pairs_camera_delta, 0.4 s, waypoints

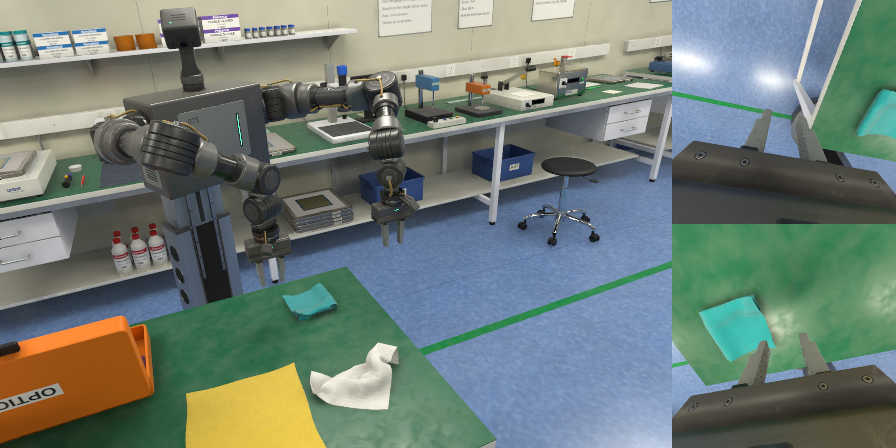R -169 145 1254, 6 90 43, -93 21 -31, 42. L 164 48 1362, 6 90 44, -92 22 -31, 35. Base. Camera 777, -6 -90 -43

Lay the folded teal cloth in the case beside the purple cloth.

R: position x=+135 y=-3 z=+55 rotation rx=-0.1 ry=+0.1 rz=-0.2 | L: position x=+0 y=+0 z=+0
